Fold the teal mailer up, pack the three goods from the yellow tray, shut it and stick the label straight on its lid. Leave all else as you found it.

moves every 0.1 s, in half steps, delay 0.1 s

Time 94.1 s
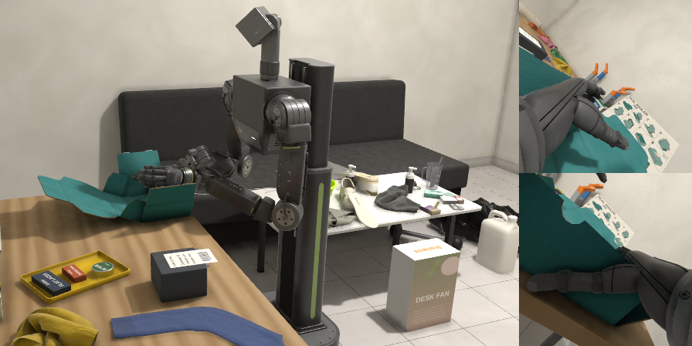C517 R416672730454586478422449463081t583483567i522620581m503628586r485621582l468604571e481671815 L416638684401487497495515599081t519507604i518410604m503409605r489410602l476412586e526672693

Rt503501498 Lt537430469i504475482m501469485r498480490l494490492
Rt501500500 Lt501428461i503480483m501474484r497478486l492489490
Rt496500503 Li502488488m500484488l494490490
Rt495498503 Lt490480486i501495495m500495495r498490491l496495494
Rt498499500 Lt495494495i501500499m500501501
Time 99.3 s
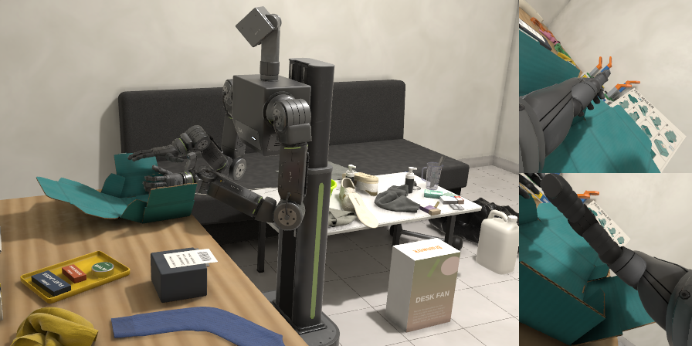C517 R412655733456587477423451459081t602504512i522620581m503628586r485621582l468604571e473671809 L416644684400494498497512599000t554419567i520432589m504429593r489434589l473442577e528672694

Rt500498507
hold
hold
Le500500494
R497500497500498500500
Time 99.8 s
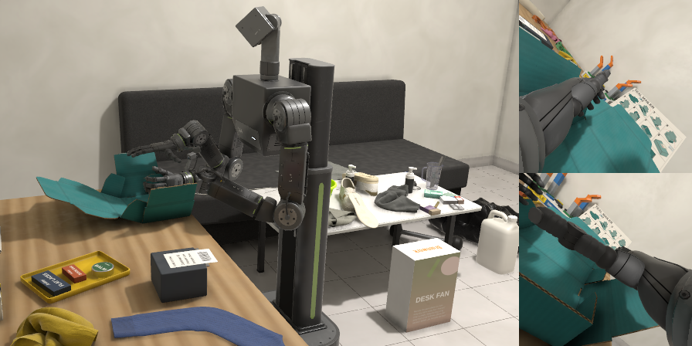C517 R411652734457587476425451456081t603503527i522620581m503628586r485621582l468604571e471671809 L416644684400493498497509600000t554419567i520432589m504429593r489434589l473442577e528672695

R490490496503490497500
R481478497505480494500
R476470497507472493500
R473466497507468493500e413474516
R471464496507468493500e387454541
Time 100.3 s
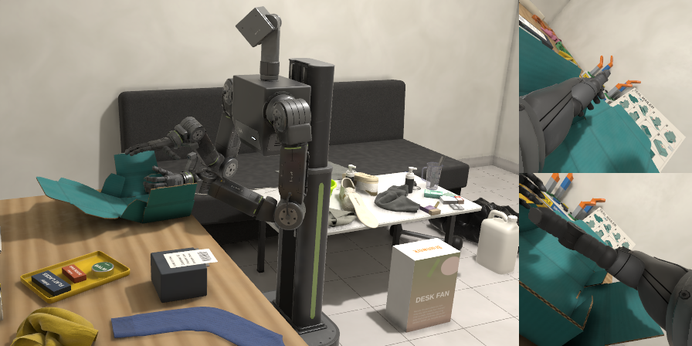C517 R409650734461589475427454449081t603503528i522620581m503628586r485621582l468604571e465670810 L416644684400493498497509600000t554419567i520432589m504429593r489434589l473442577e528672696

R470464497508468491500e372436555
R466460496509464490500e364416564 L497512494
R462456498511458488500e369400562
R459454498513454485500e380392556
R458454502516454485500e393388549
